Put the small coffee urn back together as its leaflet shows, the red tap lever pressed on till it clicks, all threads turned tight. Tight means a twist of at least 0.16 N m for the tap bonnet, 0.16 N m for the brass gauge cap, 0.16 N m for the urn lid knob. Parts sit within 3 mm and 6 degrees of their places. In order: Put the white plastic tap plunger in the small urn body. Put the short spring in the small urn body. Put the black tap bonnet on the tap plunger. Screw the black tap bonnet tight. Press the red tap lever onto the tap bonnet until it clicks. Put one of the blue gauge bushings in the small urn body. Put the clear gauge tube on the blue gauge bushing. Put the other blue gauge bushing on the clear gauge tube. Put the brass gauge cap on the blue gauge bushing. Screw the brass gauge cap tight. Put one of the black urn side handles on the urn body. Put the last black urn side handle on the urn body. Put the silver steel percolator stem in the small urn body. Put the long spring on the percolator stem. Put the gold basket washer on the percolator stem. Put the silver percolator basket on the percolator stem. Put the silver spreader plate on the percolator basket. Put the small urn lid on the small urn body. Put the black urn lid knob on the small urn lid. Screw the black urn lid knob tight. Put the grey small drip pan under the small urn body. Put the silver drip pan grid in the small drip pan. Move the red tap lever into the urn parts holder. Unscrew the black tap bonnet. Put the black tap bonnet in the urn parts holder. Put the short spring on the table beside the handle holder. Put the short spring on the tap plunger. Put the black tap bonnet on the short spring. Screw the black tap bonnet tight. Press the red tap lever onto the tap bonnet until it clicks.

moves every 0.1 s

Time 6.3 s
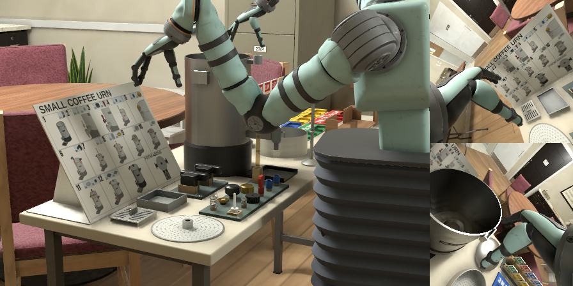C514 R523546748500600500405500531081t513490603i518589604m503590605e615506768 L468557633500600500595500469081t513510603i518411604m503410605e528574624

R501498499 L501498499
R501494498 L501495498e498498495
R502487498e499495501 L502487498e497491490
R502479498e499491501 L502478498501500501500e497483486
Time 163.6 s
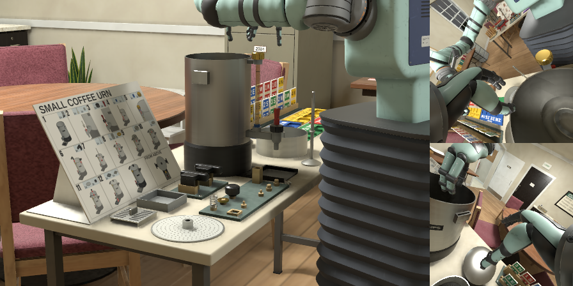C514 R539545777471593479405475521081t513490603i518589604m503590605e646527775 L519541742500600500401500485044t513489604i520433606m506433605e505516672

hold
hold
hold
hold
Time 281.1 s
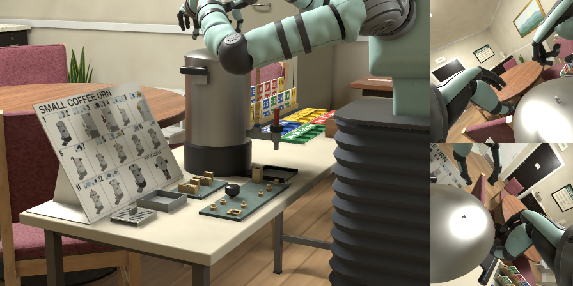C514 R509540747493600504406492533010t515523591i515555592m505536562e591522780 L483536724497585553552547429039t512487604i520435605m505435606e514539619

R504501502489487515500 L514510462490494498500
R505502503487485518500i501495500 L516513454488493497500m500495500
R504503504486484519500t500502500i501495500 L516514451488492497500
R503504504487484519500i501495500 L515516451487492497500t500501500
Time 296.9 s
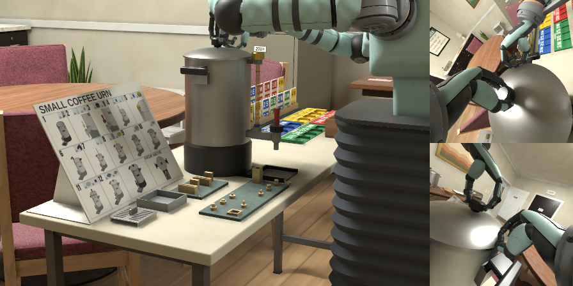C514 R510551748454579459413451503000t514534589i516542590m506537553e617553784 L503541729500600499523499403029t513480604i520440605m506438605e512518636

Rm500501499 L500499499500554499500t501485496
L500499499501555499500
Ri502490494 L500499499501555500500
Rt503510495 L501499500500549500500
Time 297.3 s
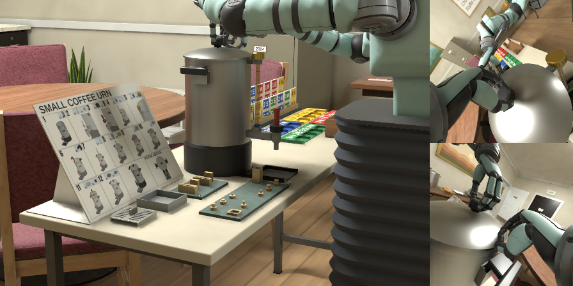C514 R510551749454579459413451503000t514534589i516542590m506538553e617553784 L503541729500600500444500417029t513481604i520440605m506439605e515521646

Rt502505498i501494497m500500498 L501499500500541500500
Rt501500501i500499500 L500498500500537501500
Rm500499501 L501498499499527501500t500492498i500504499m500503499
Rm500499503 Lt499500500i499500500m500499500
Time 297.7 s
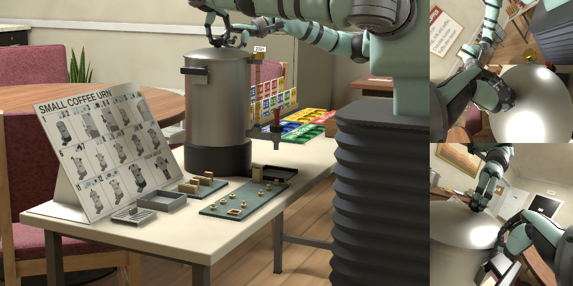C514 R510551749454579459413451503000t514534589i516543591m506538552e617553784 L503541729501600500412501452030t515483604i520441605m506440605e524510664

Rt501504498i501495497m500499504 Lt499500500i500499500
R499501497t502508496i502491494 L501498498t499500500i500498500m500497500
Rt502510495i502490493m500501500 L500498498500491501500t499501500i500497500m500497500
Ri502490494 L501498498500475500500t499502500i500497500m500496500
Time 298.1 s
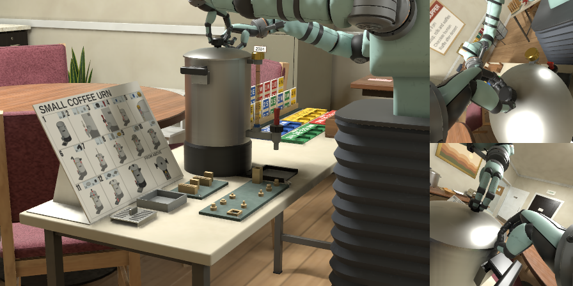C514 R510551749455579459413451503000t514534589i516542590m506538555e616553784 L503541729500600500418500442035t514485605i520438605m506437605e523511662

R499501497i502489494m500501498 L501499497500466500500t498502500i500496500
L500499497500459500500
L500499497500451500500
R500502497 L500499498501447500500
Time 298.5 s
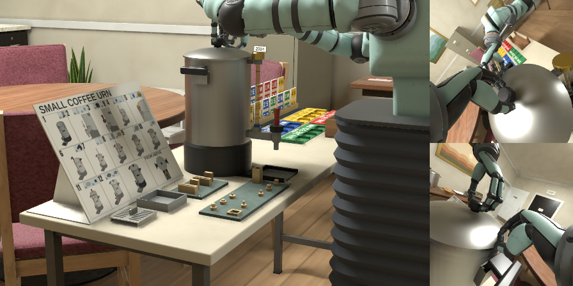C514 R510551749454579459413451503000t514534589i516542591m506538553e617553784 L503541729499600498472498404040t513487605i520435605m506435605e514520644

L500499498502446500500
L500498498501446500500e495490484
R499501497 L501498498501447500500
L501499499501447500500
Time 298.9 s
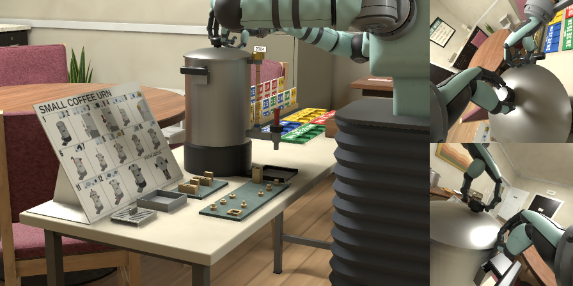C514 R510551749455579459413451503000t514534589i516542591m506538553e617553784 L503541729500600499552499414040t513487605i520435605m506434605e511516636

L500498499501446500500
L499498499500446500500
L500498499500446500500t500498500
L500498498500446501500t500494500i500505500m500505500
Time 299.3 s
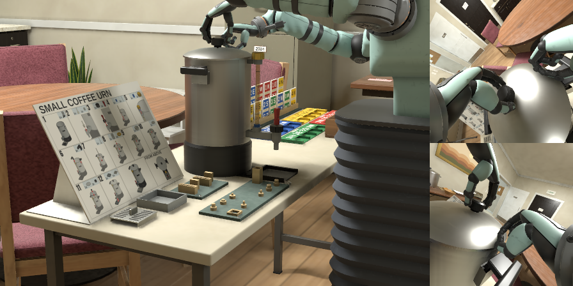C514 R510551749454579459413451503000t514534589i516542591m506538553e616553784 L503541729501600501598499480039t513486605i520435605m506435605e515503647

L500498498499446501500
L500497498499460500500t500495500i500505500
L500498498500481500500t500496500i500500499m500499500
Lt500497500i500502500m500502500
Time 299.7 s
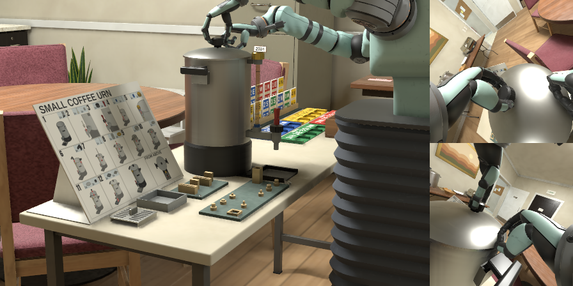C514 R510551749454579459413451503000t514534589i516542591m506538553e616553783 L503541729500600501596500528032t513482605i520438605m506437605e523494659

Lt501491498i499505499m499505499
Lt501486497i499508499m499508498
Lt501489497i499506499m500506498
R500501497 Lt501489497i499507499m500506498
hold
Lt501488498
Lt501487497
L500499497i499507499
Lm500506499
Lt501486497i499508499
Lt501484496i499508498m500507498
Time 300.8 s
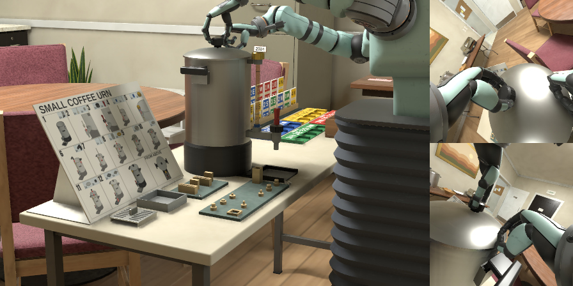C514 R510551749454579459413451503000t514534589i516542591m506538553e616553784 L503541729500600500596500527029t513481604i521439605m505439605e524494660

L500499497500505500500t501483496i498509498
L501499497500525500500
L501499498500545500500m500507498e476530466
L500499497500553499500
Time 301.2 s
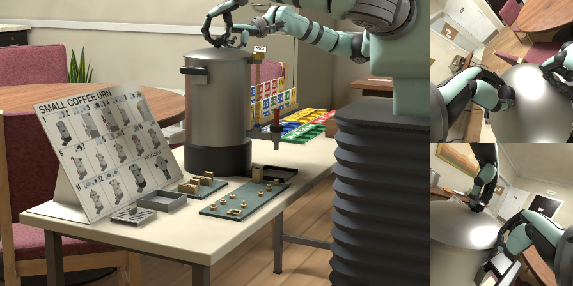C514 R510551749454579459413451503000t514534589i516542591m506538553e616553784 L503541729500600500600500491029t513480604i520439605m505439605e518500652

L500499497500554499500
L500499498501555500500
L500499498501555500500
L500499498501555500500
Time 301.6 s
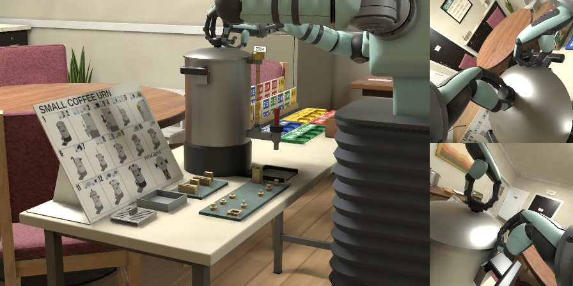C514 R510551749454579459413451503000t514534589i516542591m506538553e617553784 L503541729500600499560499420029t513480605i520439605m505439605e512514638

L500499498501555499500
L500499498500555499500
L500499499500554500500
L501499499501554500500
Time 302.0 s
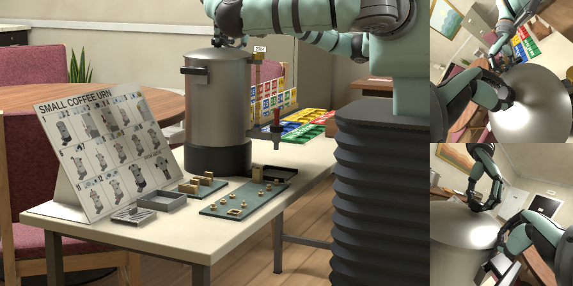C514 R510551749454579459413451503000t514534589i516542591m506538553e617553784 L502541729500600499481499402029t513480605i520439605m505439605e513520640

L501499498501553500500
L501499499500546500500
L501499499500539500500
L501498499500533501500t501488497i499506499m500505499
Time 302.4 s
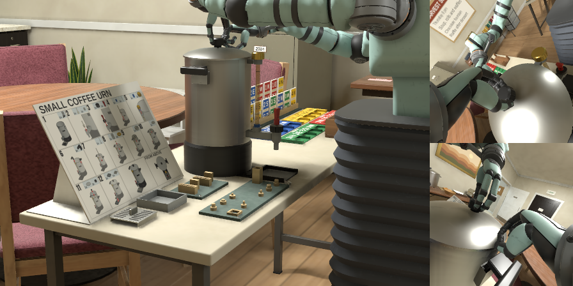C514 R510551749455579459413451503000t514534589i516542591m506538553e617553784 L502541729501600501421501438029t513481605i520440605m505439605e520514657

L502498498499519501500t500496500i500502500m500501500
Lt499500500i500499500m500499500
Lt499500500i500498500m500498500
L500498497500495501500t499500500i500497500m500497500
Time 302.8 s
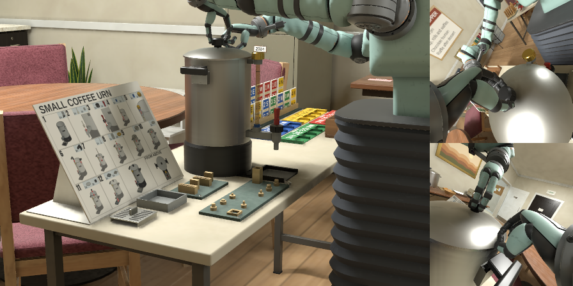C514 R510551749454579459413451503000t514534589i516542591m506538553e617553784 L503541729501600500412501452032t513483605i520438605m505438605e525509664

L500498498500481501500t499501500i500497500m500497500
R499501497 L501499497500467501500t499505499i500496500m500495500
L501499496500460500500m500498500
L500499497500453499500
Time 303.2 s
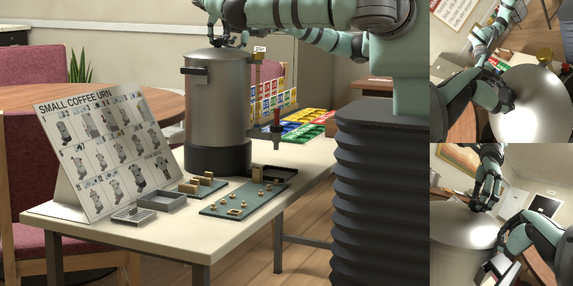C514 R510551749455579459413451503000t514534589i516542591m506538553e617553784 L503541729499600499440499420040t512487604i520435605m505434605e516518649

L500499498501448500500t501501500
L500499498501446500500e491502470
L500499498501446500500
L501499499501446500500t500499500
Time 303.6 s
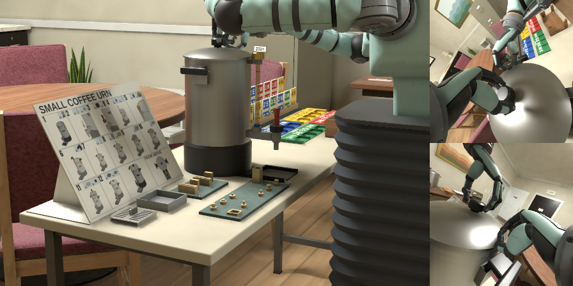C514 R510551749454579459413451503000t514534589i516542591m506538553e617553784 L503541728500600499517499402041t513488604i520434605m505434605e511518636

L501498499501447500500
L500498499501447500500
L500498499501446500500
L500498499500446501500
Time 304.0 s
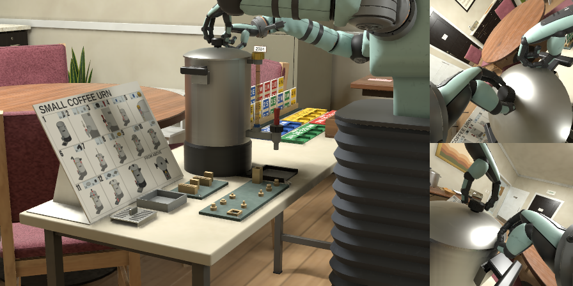C514 R510551749454579459413451503000t514534589i516542591m506538553e617553784 L503541729501600500584499446041t513487604i520434605m505434605e513506641

L500498499500446501500t500496500i500505500m500505500
L500498498500446500500t500495500
L500498498499454500500t500495500i500505500m500505500
L501498498499475501500t500496500i500505500m500505500
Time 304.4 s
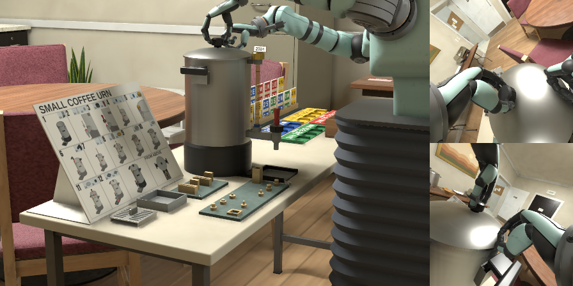C514 R510551749454579459413451503000t514534589i516542591m506538553e616553784 L503541729500600500598500520033t513484604i520438606m505439605e522494658

L501499498500500501500t500501500i500503500m500505500
L500500498500528499500t501496500m500503499
L501499498500547499500t501490498i499506499m500505498e475531464
L501499498500554500500t501484496i499509498m500507497
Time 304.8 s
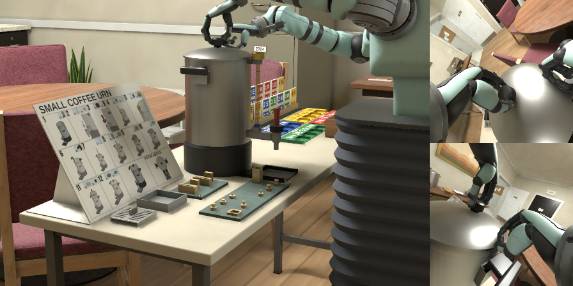C514 R510551749455579459413451503000t514534589i516541591m506538553e617553784 L503541729500600500599500487030t513482605i520439606m505440606e517500650

L501499499500555500500m500508497
Ri502490493 L501499499500555499500t501485496i499511497m500510497
L501499499500555499500
L501499498501555500500
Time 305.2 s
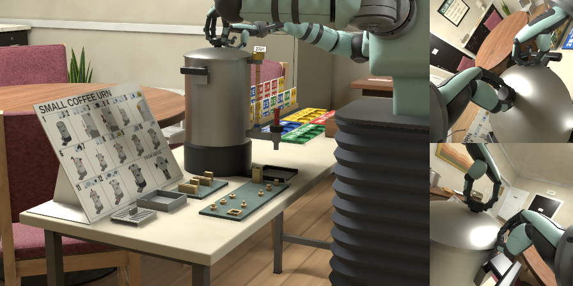C514 R510551749455579459413451503000t514534589i516541591m506538553e617552784 L502541729500600499557499418028t512481604i520440605m505441605e512513637

L501499498501555499500
L501499498501555499500
L501499498500554499500
Rt502507497i502494496m500500498 L501499498500554499500
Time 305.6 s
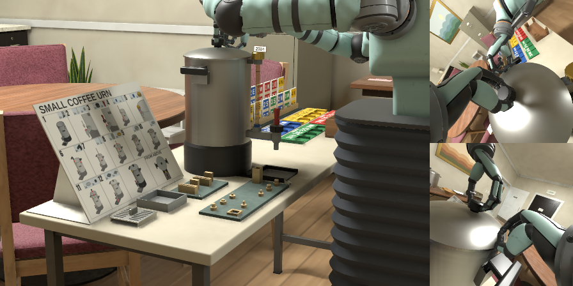C514 R510551749455579459413451503000t514534589i516541591m506538553e617553784 L502541729499600499477499403028t512481604i520439605m505441605e513519640

Rt501502499i501498498 L502498498500552499500
Rt501500500i501500499m499500500 L502498498500545500500
R500500497m500499503 L501498498500539500500
R500500497i500499500m500499504 L501498497500530500500t501490498i500506499m500505498
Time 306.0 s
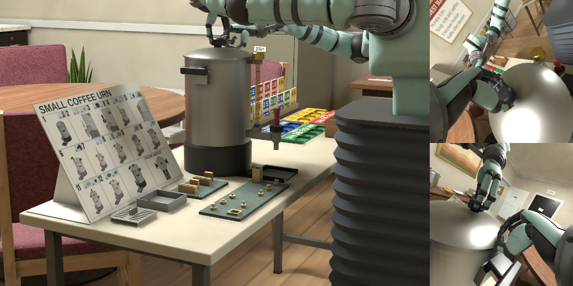C514 R510551749455579459413451503000t514534589i517543591m505538552e617553784 L502541729500600500419500441028t513481604i520440605m505441605e520513658

Ri500498499m500499504 L502498497500515500500t500498500i500501500m500501500
Rt501504498i501494497 Lt499501500i500499500m500499500
R500501497t502509495i502490493m500501500 L501498496499499501500t499501500i500498500m500498500
Rm500501498 L501498496499492501500t499501500i500498500m500497500
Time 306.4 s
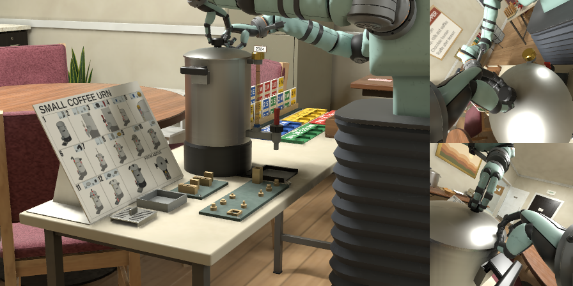C514 R510551749454579459413451503000t514534588i519542590m505537556e617553783 L502541729500600500412500452032t512484604i520438605m505439606e525509664

Ri499492495m500500498 L501498497500478500500t500502500i500497500m500497500
Rt503509496i502491495m500500498 L501499497501467500500t500503500i500497500m500496500
L501499497501459500500t500503500
Rt503510495i502490494 L500499498501451500500t500502500m500497500
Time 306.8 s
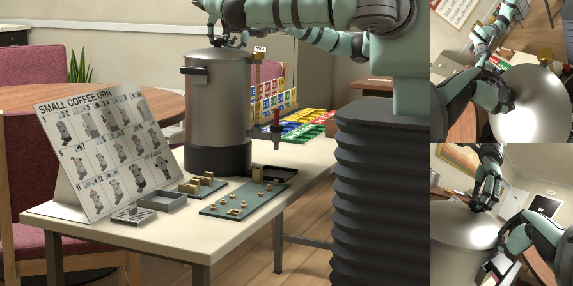C514 R510551748454579459413451503000t513535589i516542590m505538554e617553784 L503541729499600499443499418038t512486604i520435605m505435606e515518648

Rt503510495m500500499 L500499499501447500500i500499500
Rt503509495i502491494 L501499499501446499500t501500500
Rt502505498i501495497m500500498 L501499499501446499500e495490484
Rt502500500i501499500 L500498499501447500500m501500500
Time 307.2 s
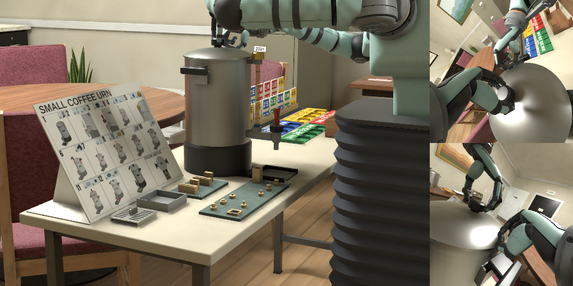C514 R510551748454579459413451503000t513535589i516542590m505538552e617553784 L503541728500600499522499402040t512487604i520434605m505434606e511516635

Rt502499500i501500500m500500501 L500498499501447500500
Rm500500503 L501498499501446500500
Rt501501500i500498499m500499504 L501498499500446500500
Rt502506498i501494496 L501498499500446501500
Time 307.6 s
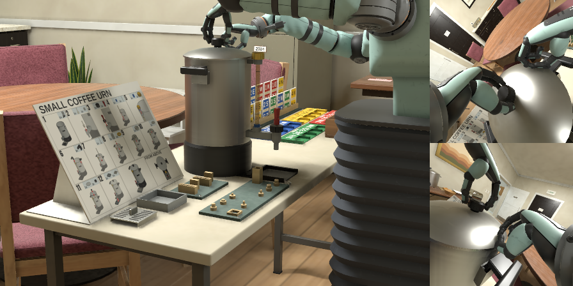C514 R510551749455579459413451503000t514534588i517542590m505537554e617553784 L503541729501600500586499449040t513487604i520434605m506434606e513504642

Rt502509496i501490494m500500501 L500498499500446501500t500495500i500505500m500506500
Rm500501499 L500498499499446500500
Rt502509496m500501498 L501497498499458501500i500505500m500506500
L501498498500479501500t500501500i500501500m500506500
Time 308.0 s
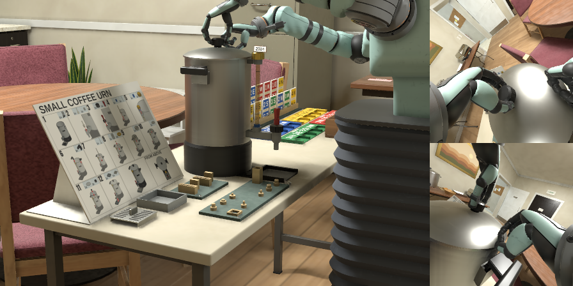C514 R510551749454579459413451503000t514534589i516542590m505538554e616553784 L503541729500600500598500522033t512484604i520438605m506438606e523493658

R499501497 Lt501497500i499502500m499503499
Rt503510496i502490494m500500499 Lt501491498i499505499m499505498
Lt501484497i499508499m499508497
Lt501484496i499508498m500508497
R499501497m500500499 Li499509498m500509497
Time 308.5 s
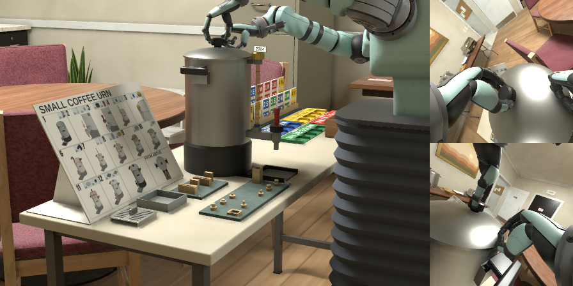C514 R510551749454579459413451503000t514535589i516542591m505538553e617553784 L503541729500600500596500527029t513481604i520439605m505440605e524492660

Rt503510495 L500499498500512500500
L500500499500534499500i499509498
L501500498500549499500
L501499498500554499500
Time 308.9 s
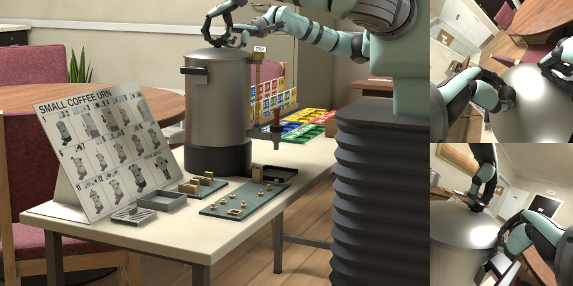C514 R510551749454579459413451503000t514535589i516542591m505538552e617553784 L503541729500600500599500483029t513481604i520440605m505440605e517498650

L501499499500555499500
L501500499501555499500
L501500498501555499500
L501499498501555499500
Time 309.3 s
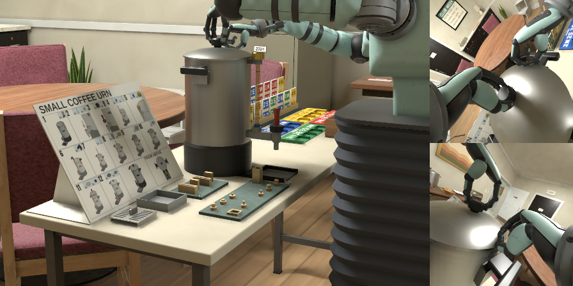C514 R510551749455579459413451503000t514535589i516542591m505538552e617553784 L502541729500600499553499415029t512481604i520440605m505440605e511512636

L501499498500555499500
R500500497 L501500498500554499500
R500501497t502506497i501493496m500501499 L501500498500554499500
Rt501501500i500498499m500501498 L501499498500555499500
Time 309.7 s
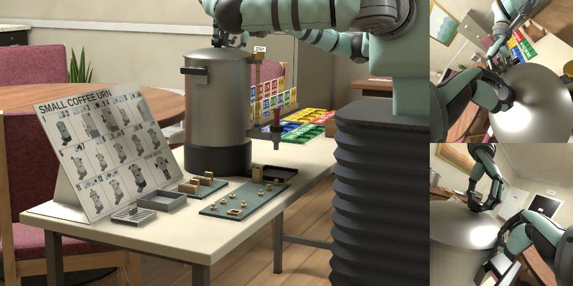C514 R510551749454579459413451503000t514535589i517542591m505538552e617553784 L502541729499600499473499404029t512481604i520440605m505440605e512518640

Rt501500500i500499499m500500501 L502499498500551499500
Rm500499503 L502499498500543499500t500485497
Rt501501499i501497498m500499505 L501499498500538500500
Rt502506497i502493496 L501499497500528501500t500492498i499504499m500504499
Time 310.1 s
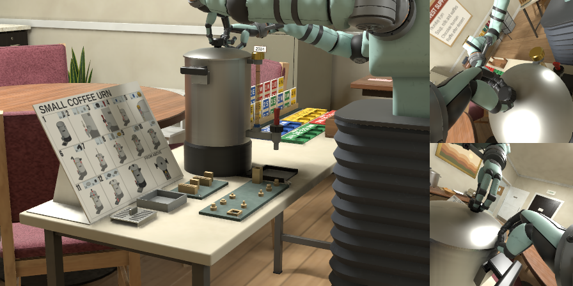C514 R510551749455579459413451503000t514534589i516543591m505537554e617553784 L502541729501600501418501443029t512482604i520440605m505441605e521512659

Rt502509495i502490493m500500501 L502499497499512501500t500500499i500499500m499500500
Rm500500499 Lt500501500m500499500
Ri502490494m500500498 L501498497t500501500i500498500m500498500
Rt503510496i502489494 L501498497500490500500t500501500i500498500m500497500
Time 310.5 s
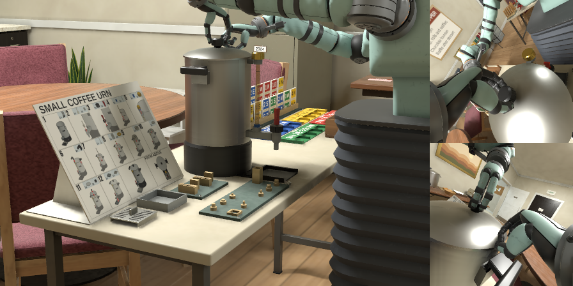C514 R510551749455579459413451503000t513535588i516542590m506537554e617553784 L502541729500600500412500452033t512484604i520439605m504439605e525509664

Rm500500498 L501498497500474500500t500502500i500497500m500497500
R499501497 L501498496500464500500t500503500i500497500m500497500
Rt502509495i502491494 L500499497501457500500
Rt502504498i501495497m500501498 L500499498501450500500t501501500i500498500m501498500
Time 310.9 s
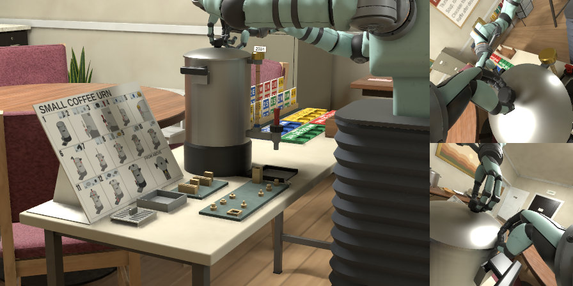C514 R510551749454579459413451503000t514535589i516542591m506537553e617553784 L503541729499600499446499416038t512487604i520436605m504436605e515517646

Rt501500500i500499499 L500499498501447500500
Rt502503499i501497498m500500501 L501499498501446500500t501500500e493494474
Rt502507496i501493495m500499503 L501498498502446500500
Rt503510495i502490493m500499502 L501498499502447500500
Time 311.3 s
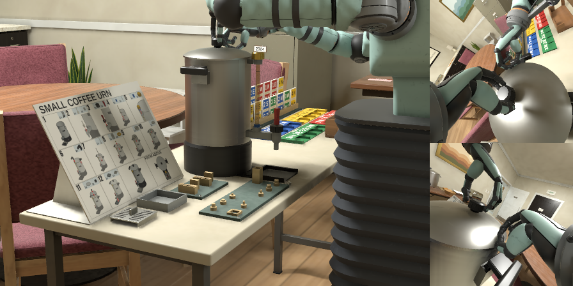C514 R510551749455579459413451503000t514534589i517542590m506538553e617553784 L503541728499600499526499403040t512487604i520434605m505435605e511514635

Ri502490494 L501499499501447499500
L500498499501446500500
Rm500501499 L500498499500446500500
Rt503507497i502493496m500501498 L500498499500446500500t500499500i500501500m500501500
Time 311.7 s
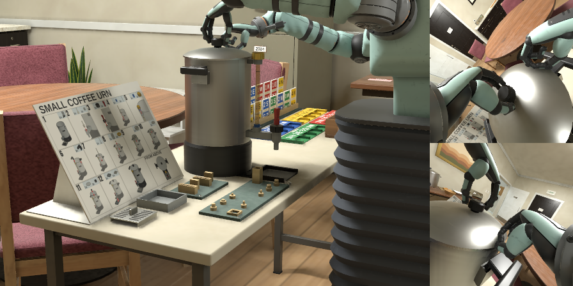C514 R510551749454579459413451503000t513534589i516542591m506537553e617553784 L503541728501600500588499453040t513487604i520434605m505435605e514502642

Rt502502500i501497499 L500498499500446501500t500495500i500505500m500504500
Rt501500501i500499500m500500499 L501498499499447501500
Rm500499502 L501498499499462500500i500505500m500504500
Rt502502499i501497498m500499504 L501498498500484500500t500496500i499500500m500504500
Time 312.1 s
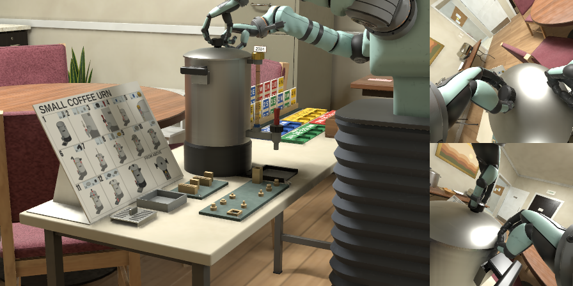C514 R510551749454579459413451503000t514534589i516543591m506538552e616553783 L503541729500600500597500524032t512483604i521438605m505438605e524492659

Rt502507496i502492495 L500499497500512500500t501500500i499501500m500500501
Rt502509495i502490493m500500501 L500499497500538500500t501494499i499504499m500503499
Rm500500499 L501499498500551500500t501488497i499508498m500505498
Rm500501498 L501499498500554500500t500485496i499509498m500507497
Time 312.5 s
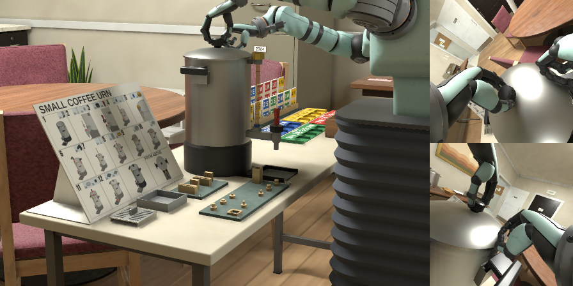C514 R510551749455579459413451503000t514534589i516542590m506537555e617553784 L503541729500600500598500479030t514481604i520438605m505439605e517498648

Rt502510495i502490494 L501499498500555499500t500486497
L501499499500555499500i499510498m500508498
Rm500500499 L501499499501555500500
L501499498501555499500
